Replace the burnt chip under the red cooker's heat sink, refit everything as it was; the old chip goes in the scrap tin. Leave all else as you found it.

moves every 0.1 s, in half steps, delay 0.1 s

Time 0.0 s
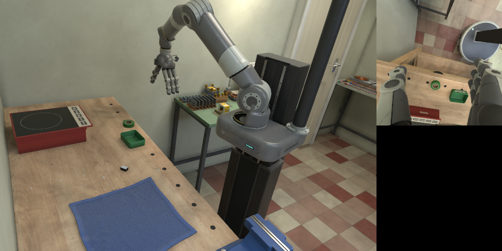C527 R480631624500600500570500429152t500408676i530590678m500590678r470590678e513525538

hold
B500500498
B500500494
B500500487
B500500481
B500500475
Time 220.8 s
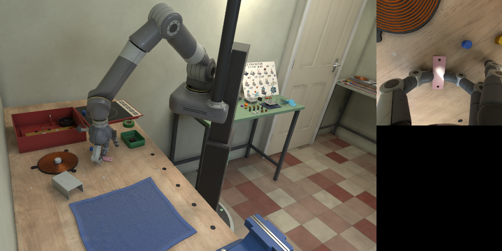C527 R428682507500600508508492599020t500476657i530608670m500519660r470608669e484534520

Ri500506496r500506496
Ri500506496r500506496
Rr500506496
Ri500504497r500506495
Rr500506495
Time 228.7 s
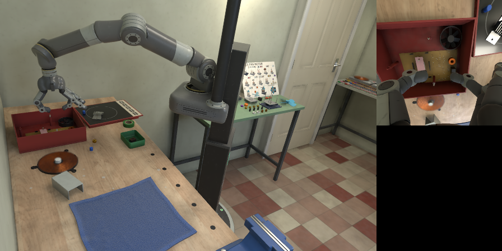C527 R364652553506600503589493545048t500463659i530624657m500535661r470622660e452547543

R556500586499518502500
R556498586501518503500
R556498585502518501500
R556500585500520500500
R556500585500520500500
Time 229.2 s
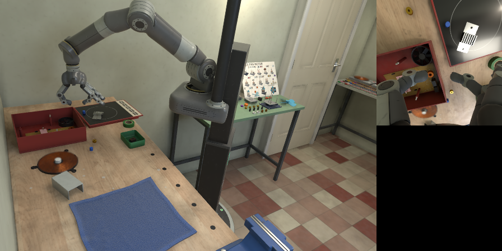C527 R380652576504600502596496528048t500463659i530624657m500535661r470622660e459534547

R556500586500518500500
R555504584499518502500
R544524567499514502500
R526556539500508500500
R510568514
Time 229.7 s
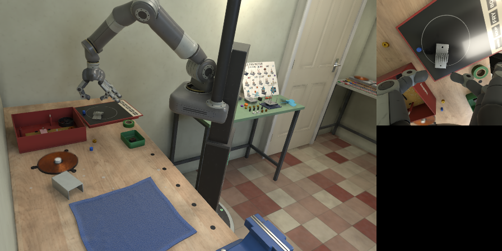C527 R395654598502600500599498511048t500463659i530624657m500535661r470622660e461527555

R501556503
R500532500
hold
R500502500
hold
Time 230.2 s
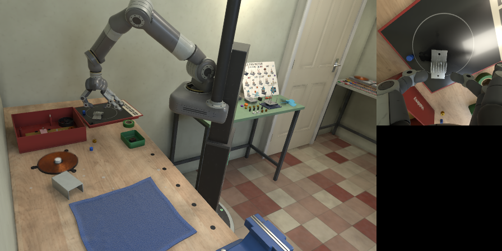C527 R396666600503600500599497510048t500463659i530624657m500535661r470622660e455533556

hold
R500520500500502500500
R502540501
R500542500
R500530500
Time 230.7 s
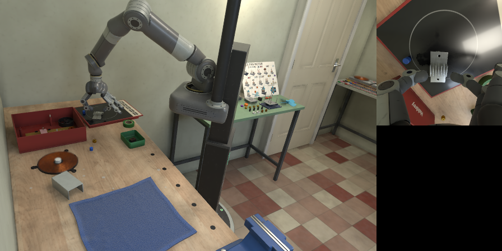C527 R396672600503600500600497509048t500463659i530624657m500535661r470622660e453536556

R502514501
hold
R500500500
hold
Rt500504499m500496499r500503497
Rt500505499m500495499
hold
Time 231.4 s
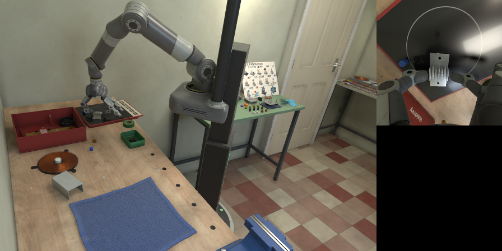C527 R396675600503600500600497509048t500463659i530624657m500534660r470622660e451538556

Rt500504500m500495500
Rt500506500m500495500
hold
Rt500503499i500499501m500496498r500503497
Ri500497503m500495498r500501499
Ri500496504m500494498r500499500
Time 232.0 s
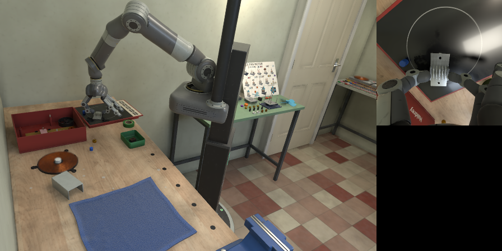C527 R396674600503600500600497509037t500469658i530624657m500529660r470621661e451538556

Rt500503499
Ri500497503r500501499
hold
hold
R500486500
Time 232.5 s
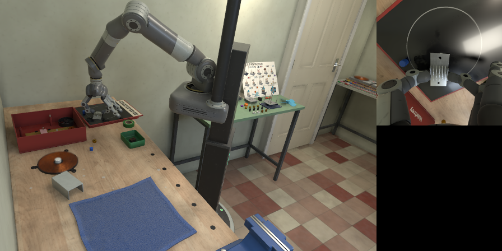C527 R396674600503600500600497509036t500469658i530619662m500528660r470615665e451538556

R500468500i500499500r500503497
R500444500
R499426497t500505498i500497502m500493498r500502498
R487416483500496500500i500493505r500503498
R474422461500492500500t500506498m500492497r500503498
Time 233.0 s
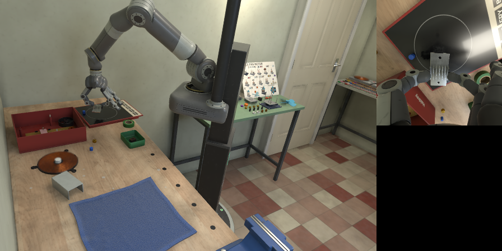C527 R396663600502600500600498509036t500469658i530617663m500528660r470613667e457532555

R458450435501486498500t500506497i500492505m500491496r500502498
R446480421501482498500t500507497i500494504m500490496
R440498414500480500500i500494504m500489496r500499501
R441500412500480500500t500508497i500495503m500488495r500494504
R443500411500480500500i500495503m500487494r500493505
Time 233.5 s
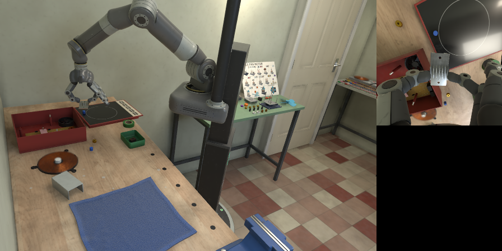C527 R384652583503600501597497523035t500470658i530607670m500528660r470615665e460531549

R443500411499480502500t500509496i500495502m500486494r500495503
R441500410499480502500i500495502r500495503
R442500413499482502500t500510495i500495502m500485493r500495503
R442500413497482501500i500496502m500484493r500494503
R442500413497480501500i500496502r500494503
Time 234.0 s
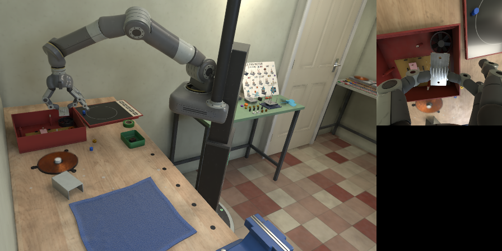C527 R366652555503600502591497542035t500470658i530599674m500528660r470605671e455542543

R442504415499480502500
R445512418499482502500r500495503
R462542446497488501500
R481568476497494501500
R495566496
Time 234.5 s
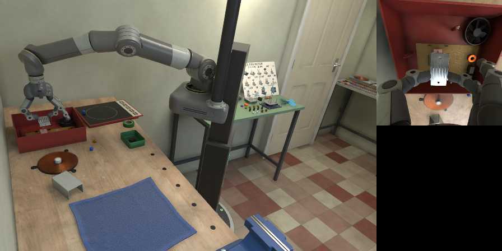C527 R353658536503600502583496556035t500470658i530596675m500528660r470598675e447560542

R499546502
R501524503
hold
hold
hold
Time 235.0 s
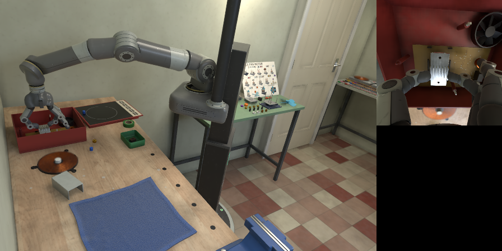C527 R353667535502600501583498556035t500470658i530596675m500528660r470597676e445566541

hold
R500504500
R500508500
R500512500
R500514500
R500514500
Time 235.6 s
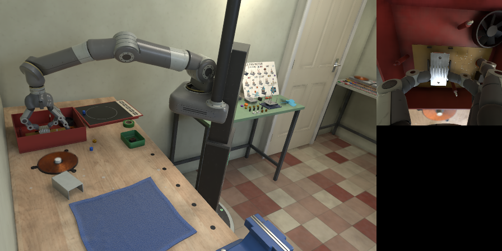C527 R353668535502600501583498556035t500470658i530596675m500528660r470597676e444567541

R500514500
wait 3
Rt500505498m500492497
Rt500499500m500499500
Rt500498500m500501500
Rt500497500m500503500
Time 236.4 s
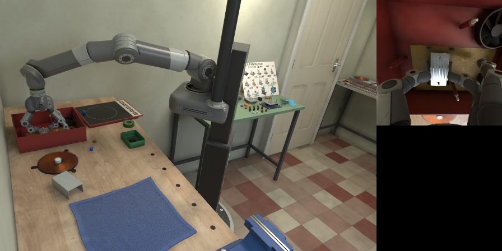C527 R353671535502600501583498556036t500469658i530596675m500528661r470597676e444568541

Rt500495500m500505500
Rt500494501i500508496m500506501r500508496
Ri500518490r500515491
Ri500520488m500503500r500515491
Rt500499500i500519488r500513491
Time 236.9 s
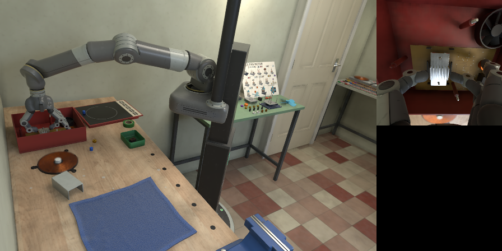C527 R353671535502600501583498556047t500464659i530607670m500534661r470607671e444568541

Ri500512491r500512491
Ri500508494r500511491
Ri500504496r500508493
Rr500505496
R500488500t500508499i500501499m500491499
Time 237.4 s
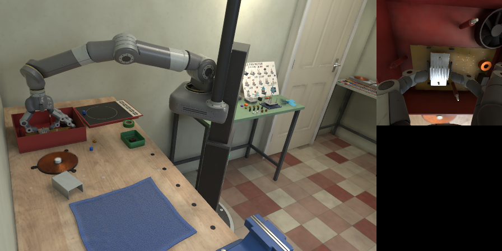C527 R353671535502600501583498556049t500463659i530623658m500535661r470623659e444568541

R502466501t500511499i500503497m500488499
R502440507
R505418515500502500500m500495500
R512422536498506499500m500495500
R522448568501510498500t500502500
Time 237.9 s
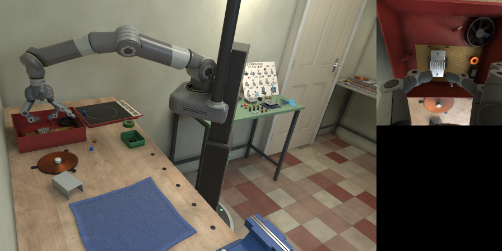C527 R353659537502600501583498555028t500473658i530621661m500524660r470624657e446560542

R528474591501512498500t500502500
R532490599501514498500t500503500
R534498600501516498500t500502498i500503497m500495498r500499501
R532500599500516500500t500502499i500504496m500499500r500500499
R532500599500514500500t500502498i500503497m500496498r500499500
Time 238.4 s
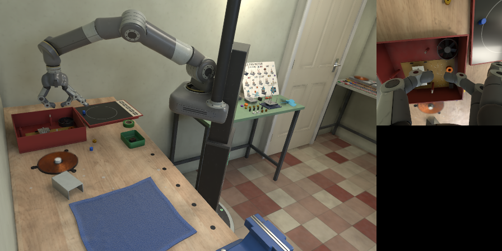C527 R362651563502600500590498543020t500476658i530620661m500519659r470624657e450546547

R534500600503514499500t500501501i500503497m500502501r500501499
R534500600503514499500r500505496
R532500599501514498500i500503497r500505496
R532500599501516498500i500507494
R532506599500516500500
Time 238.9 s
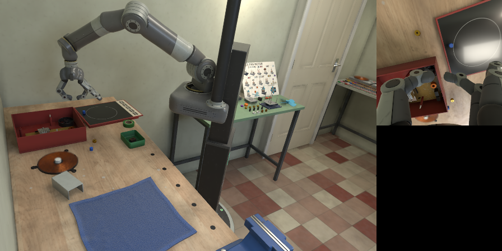C527 R370652588502600500595498532019t500477658i530618663m500520660r470624657e451538556

R525526577500512500500
R515560542i500503497
R505574515503502499500
R501560503
R500532500
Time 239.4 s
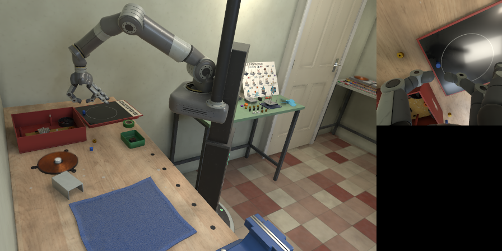C527 R376663605503600500597497523020t500477658i530624657m500520660r470623658e447542563

R500512500
hold
hold
hold
R503520499
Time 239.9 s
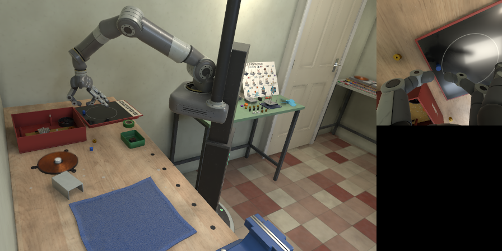C527 R375667605503600501597497523020t500477658i530625657m500520660r470623658e445544563

R501538496
R501540498497500501500
R499528502
R502514501500500500500
hold
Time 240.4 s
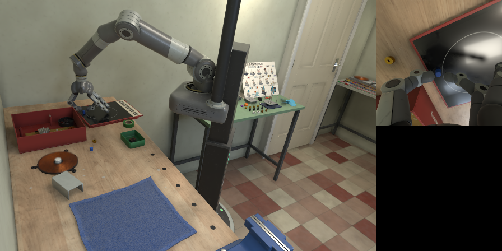C527 R376675604503600500597498523020t500477658i530625657m500520660r470623658e443548563

hold
hold
R501500503t500505500m500496500
Rm500495500
R500500500t500505500m500495500
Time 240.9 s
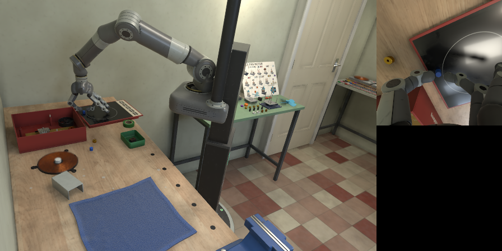C527 R376675604503600500597497523016t500479658i530625657m500519660r470623658e443548563

Rt500504500m500495500
Rt500504500m500495500
Rm500495500
Rt500499499m500499500
Rt500501498i500498501m500497498r500500499
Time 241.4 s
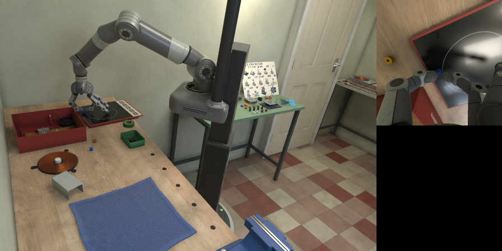C527 R376675604503600500597497523006t500484659i530625657m500513661r470623658e443548563

Rt500503497i500493506m500494496r500497503
Ri500493506r500493506
Rt500505498i500492506m500493497r500492506
Ri500492506r500491507
Ri500492506r500493505
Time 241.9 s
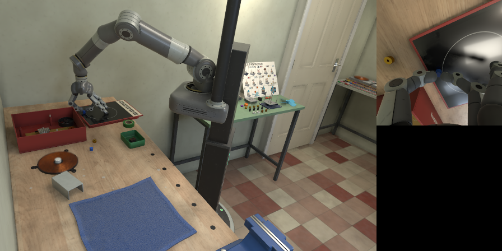C527 R376675604503600500597497523006t500483658i530616664m500513660r470615665e443548563

Ri500492505m500493496r500493505
Ri500492505r500496503
Ri500505497r500502499
Ri500505497r500502499
Ri500505497
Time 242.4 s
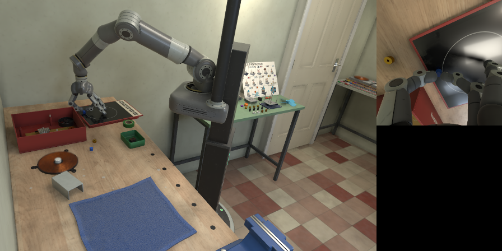C527 R376675604503600500597497523006t500483658i530608669m500513660r470609670e443548563

Ri500505497r500502499
hold
Ri500505496r500502499
hold
hold
hold
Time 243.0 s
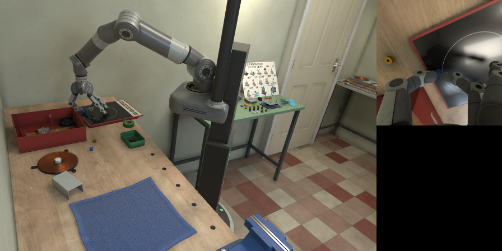C527 R376675604503600500597497523006t500483658i530618663m500513660r470611668e443548563

hold
R500484500
R500466500
R500442500
R499426497
